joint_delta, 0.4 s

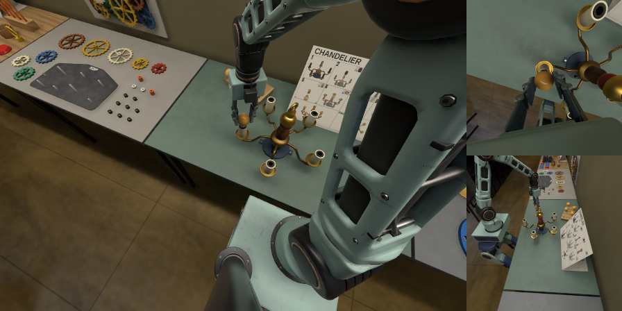R joints -47 18 -6 113 2 49 3, 347 289 189, 0 0 -100, 60 -80 0, 42. Torso joints 368. Base. Camera -24 160 683, 40 18 -90, 42 -91 0

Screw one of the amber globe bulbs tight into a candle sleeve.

R429507416500537498965494 B500500500
